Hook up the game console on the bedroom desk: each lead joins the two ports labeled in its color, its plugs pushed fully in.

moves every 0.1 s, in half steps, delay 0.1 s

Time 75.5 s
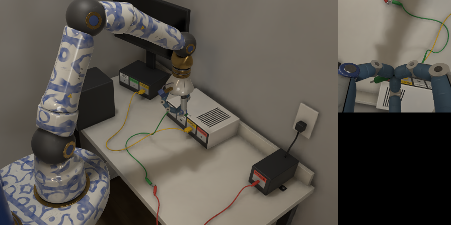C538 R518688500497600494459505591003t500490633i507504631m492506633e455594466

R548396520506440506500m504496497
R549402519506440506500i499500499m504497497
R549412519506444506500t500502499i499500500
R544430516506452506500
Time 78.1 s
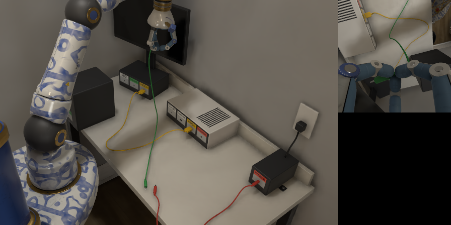C538 R495656549496600495400496506004t500490633i508505632m492506634e446600489

B507509552
B505507540
R503500500501500501500 B503504526
B502502512
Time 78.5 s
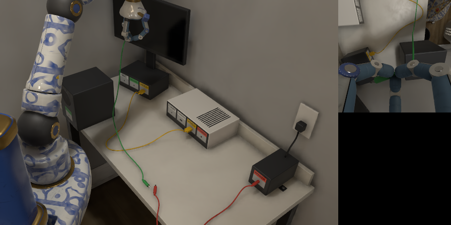C538 R472656563497600494401496491004t500490633i508505632m492506634e433600497

hold
hold
hold
hold
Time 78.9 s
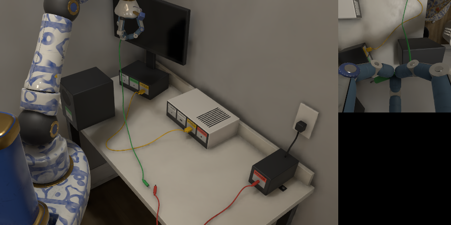C538 R469656565496600495401496488004t500490633i508505632m492506634e431600497

hold
hold
R499520507
R498542518
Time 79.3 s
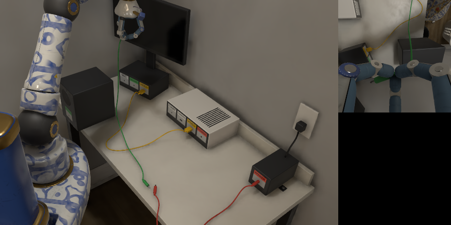C538 R469656565496600495401496488004t500490633i508505632m492506634e432600497

R497560531
R495572538
R494586545503504497500
R497594551507506496500
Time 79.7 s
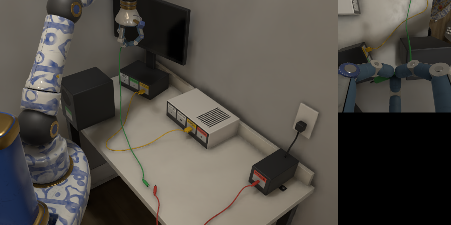C538 R468668571496600494401496488004t500490633i508505632m492506634e432604502

R497598554509508494500
R498598552509510494500
R497600551511512492500
R498598549513512490500
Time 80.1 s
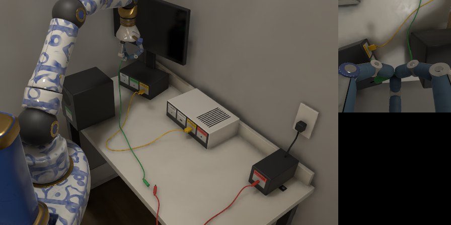C538 R467689582499600499400499494004t500490633i508505632m492506634e433613511

R495596547516514490500e481536532
R493594541518516490500
R487582527516516490500
R480566514514514492500
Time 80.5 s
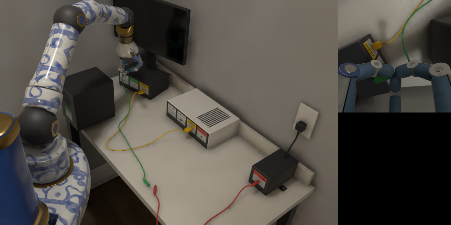C538 R467710592506599508400506504004t500490633i508505632m492506634e430620518

R479546507511510494500
R483530500
R490516499
R496504499501500499500
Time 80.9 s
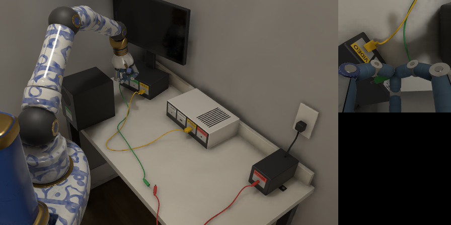C538 R463721594511598515401509512004t500490633i508505632m492506634e426622519

hold
hold
hold
hold
R499514504500502500500
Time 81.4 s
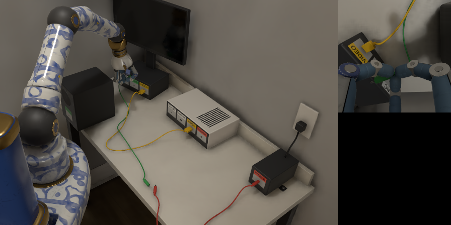C538 R462722594512598515401510512004t500490633i508505632m492506634e425622519

R496530510500504500500
R493546516499506501500
R493554518499508501500
R493558518500508500500
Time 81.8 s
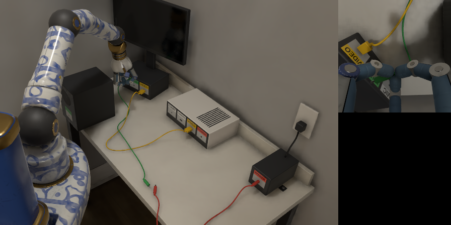C538 R461727596512598514402509515004t500490633i508505632m492506634e425626522

R491556520500506500500
R497544520501506501500
R504532521
R508516517500502500500
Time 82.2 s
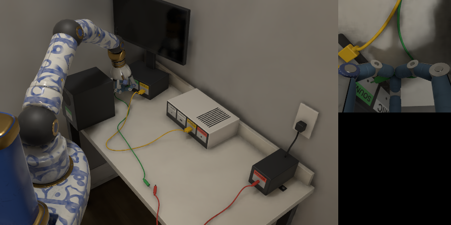C538 R460739600512598513402509520004t500490633i508505631m492506634e426637527

R508504514
hold
hold
hold
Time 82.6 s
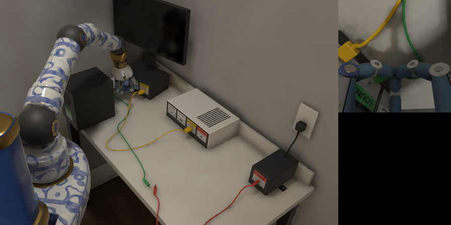C538 R462741603512598513403509521004t500490633i508505631m492506634e427641528

R501500501
hold
R501500501
R503500503
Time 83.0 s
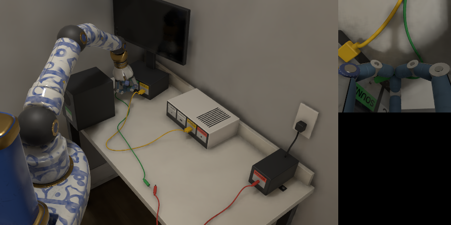C538 R462741603512598513403509521004t500490633i508505631m492506634e427641528

R503500503
R503500503
R504498507
R506500509
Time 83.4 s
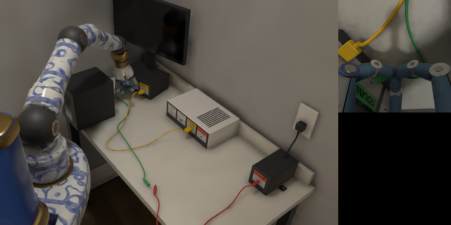C538 R462741604512598513403509521004t500490633i508505632m492506634e428642529

hold
R503498503
hold
hold
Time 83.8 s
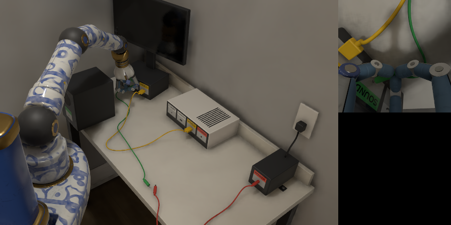C538 R463741605512598513403509521004t500490633i508505632m492507634e428644529

R520500523
R531500540t500501499
R521500527i500499500
R504500507t500501499i499499500
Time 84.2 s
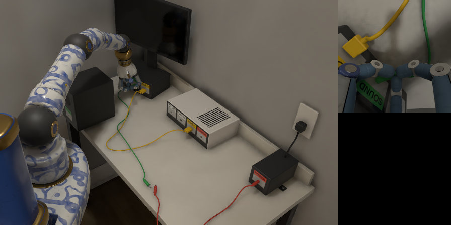C538 R466741609512598513403509521004t500490633i509505632m492507634e431649530

R494502491t500503498i499499499m504496497
Ri498500499
hold
hold
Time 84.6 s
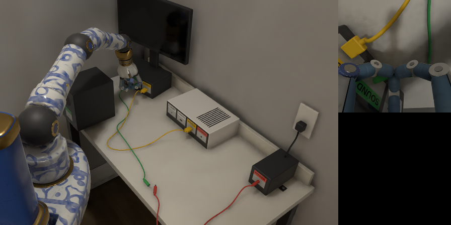C538 R466741609512598513403509521004t500490633i507504631m490505634e432649530

R499500499
Rt500500499i502501501m502500498
R499500499t500495499i506504501m497503498
R499498499t500491501i509505502m493505499
R496490496t500492500m493505499
R496476493
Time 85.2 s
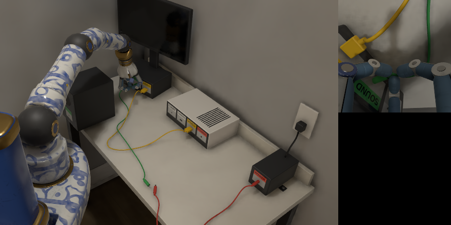C538 R466741609512598513403509521012t500485632i512507632m488507632e431649530

R492460489m498501500
R493450482i501501500e482450487
R513462465499496501500e494448483
R539484451499494501500
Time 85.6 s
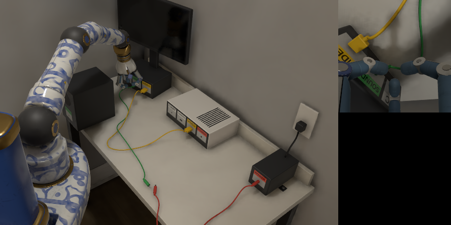C538 R465734606512598513403509521023t500481632i516509633m483510632e429641528

R551510452497494503500
R548528461497494503500
R533542482
R516546499
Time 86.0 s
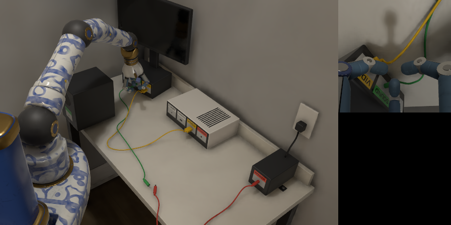C538 R474735597510599513402508516023t500480632i516510633m483510632e434635525

R507538507
R504522504
R501510501
Ri501500500
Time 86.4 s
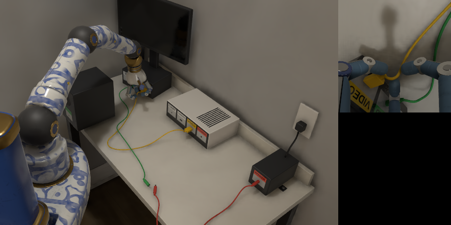C538 R476742597509599512402507516023t500480632i516510633m483510632e437641527

hold
hold
R501500499t500505500i496497500m504498500
Rt500505497i494496496m506497496
R503500500t500501500i499499500m502499500
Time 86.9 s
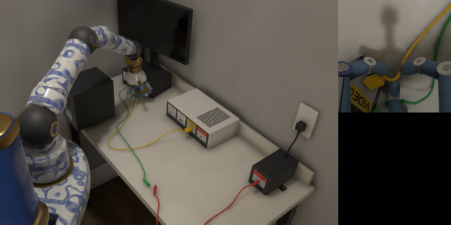C538 R476743597510599512402508516019t500483632i515509632m485509633e437641527

R506498503t500501499i497498498m503498498
R513498510500496500500t500507497i490494494m510494494
R518500513500494500500t500500501i500500501m499500501
R520500514501494499500t500504498i493496496m506497497
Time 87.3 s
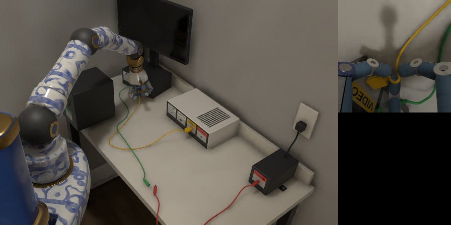C538 R478743598509599512401507514007t500488630i510506630m492505628e438643527

R518498513501494499500t500497503i503502503m495502505
R515498516m495501504
R513498516t500496504i503501503m493501505
Rt500496504m494501504
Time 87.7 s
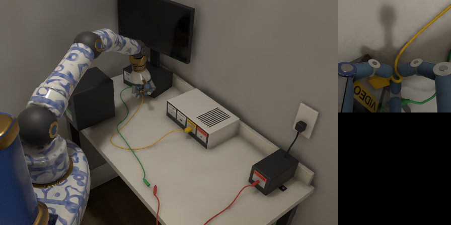C538 R481743600509599513401508511011t500487631i513508633m489507632e440646527

R503500506m497500502
Rt500496503
Rm499499500
R503498506t500494502i501501499m497500499
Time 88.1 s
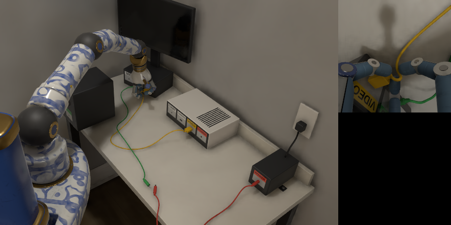C538 R481743600509599513401508511014t500486633i514508634m486508634e441647527

R500494500t500490502i504503499m494502499
R494484494t500489502m494503499
R492464489t500490502i502502500m497502499
R490446484499502501500i501500500m501501500
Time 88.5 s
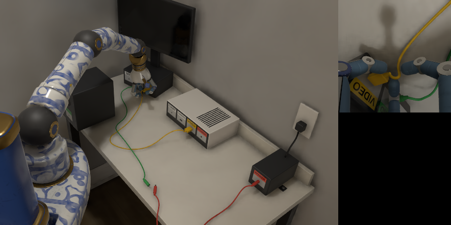C538 R480741600509599513401508511027t500477634i517510633m481510633e440644527

R493450479500518503500t500503499m502500500
R496466470500538506500t500505498i500499500
R500480460500552508500t500505498e482466490
R503488452501560510500e482468490
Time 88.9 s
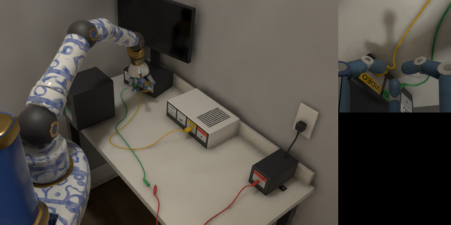C538 R479732594509599512405505530025t500479633i517510633m483510633e437634524

R505494445501564510500
R506496438499564510500
R506496435497564508500
R508496434499564507500
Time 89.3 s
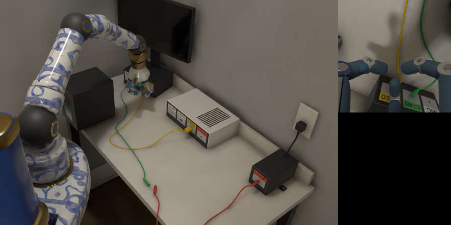C538 R480730582507599509429498570024t500480633i517509633m483510633e434627521

R506496432499564507500
R505496431499562507500
R506498429499564507500e486478486
R509498429499564507500e486482489
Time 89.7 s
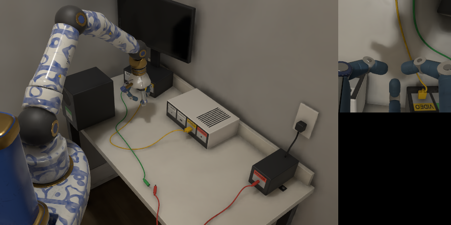C538 R481730567505600507469495595024t500480633i517509633m483510633e431620517

R509498429497564506500
R508498428496564507500
R506498427497564506500
R508498428496564504500
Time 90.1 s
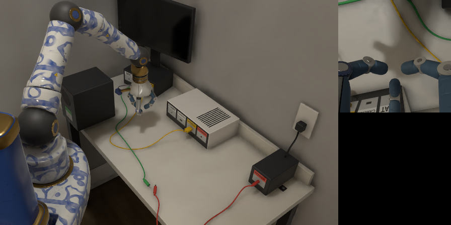C538 R483729551503600504517495598024t500480633i517509633m483510633e429616514

R506498427496564504500
R508500425496564504500
R508500425496564504500e493494496
R508498428494564503500
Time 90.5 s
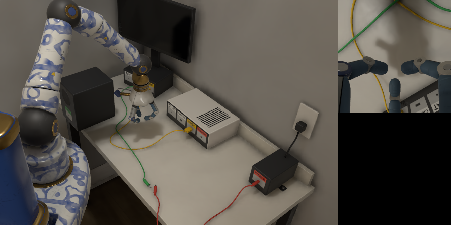C538 R485729535501600501561498579024t500480633i517509633m483510633e428612511

R508498428494564503500
R509500427496564501500
R509500427494562500500
R506500432493558501500
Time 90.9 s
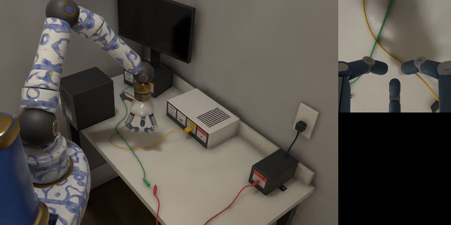C538 R486729519500600499591501541024t500480633i517509633m483510633e428611510

R503500458496538501500
hold
hold
hold
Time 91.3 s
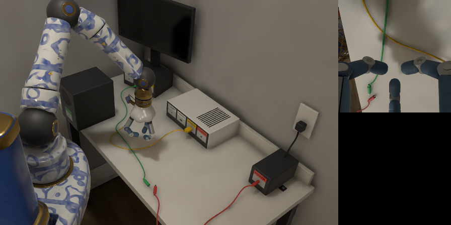C538 R487729512499600497598502520024t500480633i517509633m483510633e429610509

R502500467497524500500
R503500435494552500500e500506506
R503498424493564499500
R505498428493564499500
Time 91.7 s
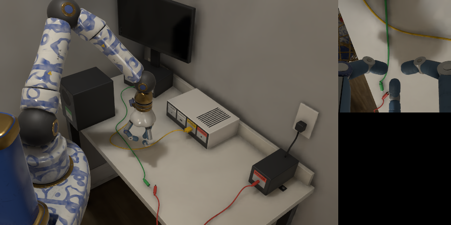C538 R487729503498600495600502495024t500480633i517509633m483510633e429611510

R508500431493564499500
R509500432493564499500
R508498436492562497500
R505498442492558497500e513520516
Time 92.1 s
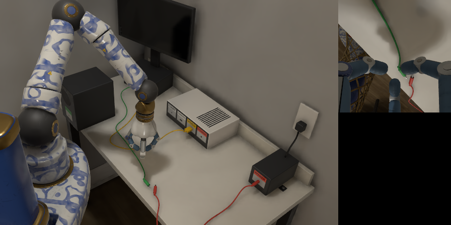C538 R488729488496600492586500450024t500480633i517509633m483510633e432612510

R505498453493550499500
R505498465494542497500
R503498472496528499500
R502496479496518499500
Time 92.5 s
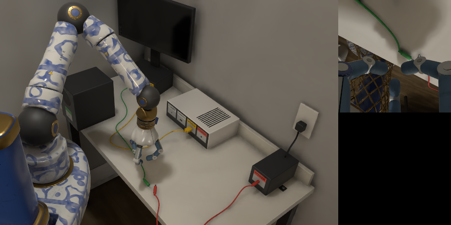C538 R489728478495599490563495423024t500480633i517509633m483510633e435616513

R501498490499508499500
R500498497
hold
R500500500
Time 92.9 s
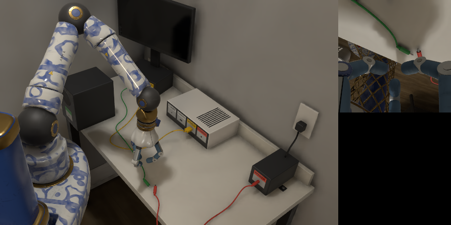C538 R489728476495599489559495420024t500480633i517509633m483510633e436616513

R500504500
R503516497500502500500
R504532496
R506550494500502500500
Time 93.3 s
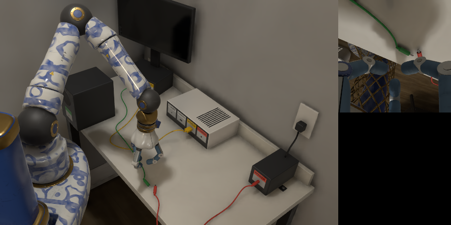C538 R490730476494599489559494419024t500480633i517509633m483510633e437617513

R506560494500504500500e541538513
R504564496e541542513
R504562499501502499500e538538510
R503552500e531532506
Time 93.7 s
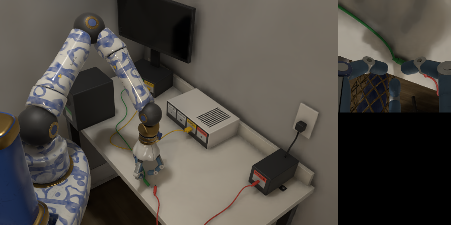C538 R491743475494599489557494418024t500480633i517509633m483510633e445624516

R501540501e521526504
R499526501
R499514501
Rt500500501
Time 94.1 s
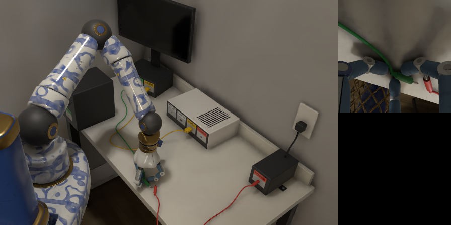C538 R491750475495599489557494418023t500481632i516509631m483510633e450630517

Rt500500501i499500501m502498499
Rt500502500i496498499m505497497
R499508499t500504498i493496497m508495495
Ri495496498
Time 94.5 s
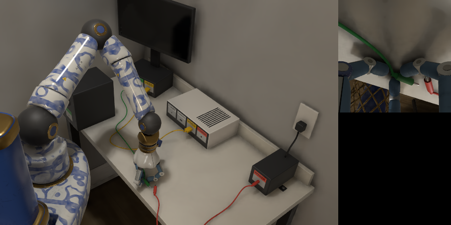C538 R491751475495599490557495418018t500482630i514509630m486508631e450630517

R500502500i497497499
Rt500501501i497498500m504499499
R500500503t500502501m504499499
Ri496498500
